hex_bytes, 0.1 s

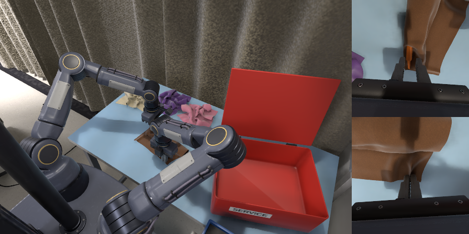R -50 852 565, 0 100 0, 83 0 -56, 2. L -104 814 725, 0 100 0, -56 0 -83, 22. Base. Camera 868, 0 72 70, 100 0 0

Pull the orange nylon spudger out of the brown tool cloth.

800800800800800800FFF8077F881E800800800CCC800800800
